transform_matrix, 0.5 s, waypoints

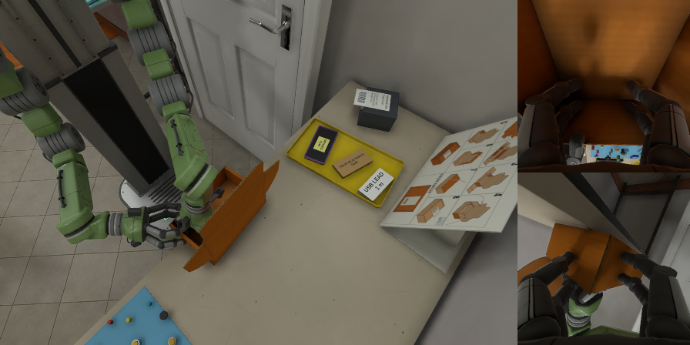R 515 -110 847, 62 73 -29, -78 51 -37, 66, tips 21 -49 146, 18 33 146, -18 30 146, -18 -36 146. L 572 -100 823, 2 -26 -96, 100 9 0, 64, tips 19 40 147, 18 -40 146, -18 -40 147, -18 40 146. Base. Camera 872 -138 1578, -36 34 -87, 74 68 -4
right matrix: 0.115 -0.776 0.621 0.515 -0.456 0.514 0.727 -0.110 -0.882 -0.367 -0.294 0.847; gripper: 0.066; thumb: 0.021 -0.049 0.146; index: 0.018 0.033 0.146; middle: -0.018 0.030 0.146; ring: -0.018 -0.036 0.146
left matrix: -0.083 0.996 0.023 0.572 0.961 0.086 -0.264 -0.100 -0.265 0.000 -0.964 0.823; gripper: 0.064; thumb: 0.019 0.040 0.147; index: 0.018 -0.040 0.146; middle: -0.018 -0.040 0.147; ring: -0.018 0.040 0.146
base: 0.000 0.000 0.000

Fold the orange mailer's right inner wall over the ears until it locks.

right matrix: 0.128 -0.789 0.601 0.514 -0.448 0.494 0.745 -0.104 -0.885 -0.364 -0.290 0.833; gripper: 0.052; thumb: 0.018 -0.031 0.146; index: 0.018 0.027 0.145; middle: -0.018 0.028 0.146; ring: -0.018 -0.029 0.145
left matrix: -0.093 0.995 0.027 0.572 0.956 0.096 -0.278 -0.106 -0.279 0.000 -0.960 0.825; index: 0.018 -0.040 0.147; middle: -0.018 -0.039 0.147; ring: -0.018 0.042 0.147
